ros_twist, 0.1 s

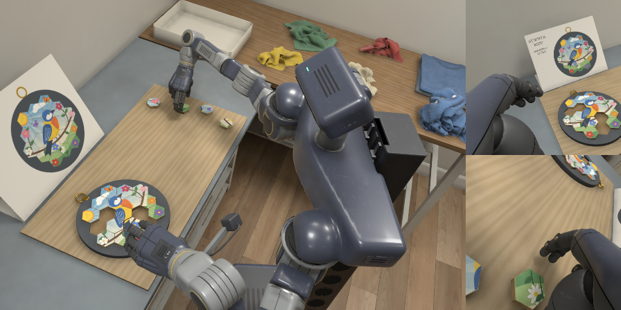R 378 -600 53, 0 1 -100, 30 95 0, 82, tips 15 -2 125, 24 95 126, 7 95 125, -10 40 66, -21 39 59. L 377 215 385, -2 -50 -87, -89 41 -21, 96, tips 15 12 123, 21 -106 124, 4 -106 125, -13 -107 122, -28 -104 102. Base. Camera 345 646 1122, -11 -67 -73, -99 2 13

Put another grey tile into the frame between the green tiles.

right_twist: {linear: {x: 0.002, y: 0.000, z: -0.003}, angular: {x: 0.00, y: 0.00, z: 0.00}}
right_gripper: {position: 0.082}
right_thumb: {thumb_x: 0.000, thumb_y: 0.000, thumb_z: 0.000}
right_index: {index_x: 0.000, index_y: 0.000, index_z: 0.000}
right_middle: {middle_x: 0.000, middle_y: 0.000, middle_z: 0.000}
right_ring: {ring_x: 0.000, ring_y: 0.000, ring_z: 0.000}
right_little: {little_x: 0.000, little_y: 0.000, little_z: 0.000}
left_twist: {linear: {x: 0.000, y: 0.000, z: 0.000}, angular: {x: 0.00, y: 0.00, z: 0.00}}
left_gripper: {position: 0.096}
left_thumb: {thumb_x: 0.000, thumb_y: 0.000, thumb_z: 0.000}
left_index: {index_x: 0.000, index_y: 0.000, index_z: 0.000}
left_middle: {middle_x: 0.000, middle_y: 0.000, middle_z: 0.000}
left_ring: {ring_x: 0.000, ring_y: 0.000, ring_z: 0.000}
left_little: {little_x: 0.000, little_y: 0.000, little_z: 0.000}
cmd_vel: {linear: {x: 0.000, y: 0.000}, angular: {z: 0.00}}
